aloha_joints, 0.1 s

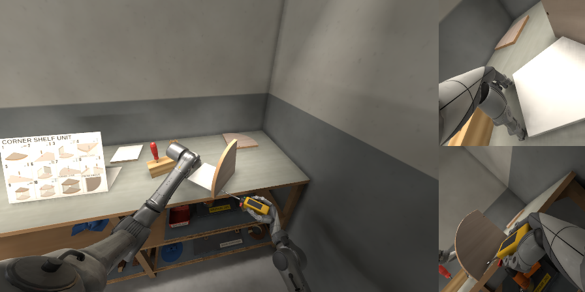R joints 5 10 -32 101 53 -7 42, 594 41 14, 23 97 -1, 96 -23 14, 35, tips 14 22 133, 27 73 135, 8 74 135, -11 71 131. L joints 25 27 -5 96 18 -79 7, 699 395 26, 5 14 -99, -100 7 -4, 104, tips 9 10 133, 25 -112 135, 6 -113 135, -11 -113 131. Torso joints 711. Base. Head 20 33. Camera 139 32 610, 79 29 -55, 34 -94 0
[0.443, 0.472, -0.083, 1.680, 0.311, -1.387, 0.125, 1.00, 0.009, 0.010, 0.133, 0.025, -0.112, 0.135, 0.006, -0.113, 0.135, -0.011, -0.113, 0.131, 0.093, 0.167, -0.562, 1.759, 0.920, -0.120, 0.730, 0.34, 0.014, 0.022, 0.133, 0.027, 0.073, 0.135, 0.008, 0.074, 0.135, -0.011, 0.071, 0.131, 0.711, 0.000, 0.000, 0.000, 0.350, 0.573]

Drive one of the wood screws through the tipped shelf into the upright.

[0.435, 0.468, -0.086, 1.670, 0.304, -1.366, 0.124, 1.00, 0.009, 0.010, 0.133, 0.025, -0.112, 0.135, 0.007, -0.113, 0.135, -0.011, -0.113, 0.131, 0.093, 0.163, -0.561, 1.759, 0.916, -0.123, 0.729, 0.20, 0.011, 0.068, 0.114, 0.022, 0.045, 0.123, 0.006, 0.057, 0.128, -0.010, 0.064, 0.129, 0.711, 0.000, 0.000, 0.000, 0.350, 0.574]
